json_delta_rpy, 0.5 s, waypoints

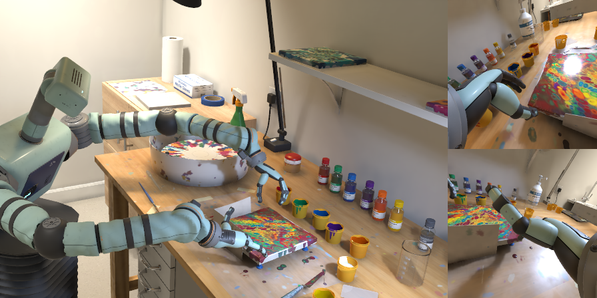R 817 -121 61, 8 55 -83, 98 10 16, 47, tips 99 24 42, 18 61 105, 3 105 102. L 843 173 67, 7 -44 -89, -99 -16 0, 47, tips 13 -9 105, 18 -69 106, 4 -69 105. Camera 1035 -1252 799, -22 90 -37, 96 26 6

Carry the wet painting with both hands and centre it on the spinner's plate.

{"right": {"position": {"x": 0.9, "y": 4.1, "z": -19.3}, "grip": 0.55, "thumb": {"thumb_x": 0.0, "thumb_y": 1.7, "thumb_z": -0.9}, "middle": {"middle_x": 0.0, "middle_y": 0.1, "middle_z": -0.1}}, "left": {"position": {"x": -0.1, "y": -2.1, "z": -19.2}, "rotation": {"roll": 0.9, "pitch": 0.0, "yaw": 0.1}, "grip": 0.60, "thumb": {"thumb_x": 0.1, "thumb_y": -0.3, "thumb_z": -0.1}, "index": {"index_x": 0.0, "index_y": -0.1, "index_z": 0.0}, "middle": {"middle_x": 0.0, "middle_y": 0.4, "middle_z": 0.0}}}
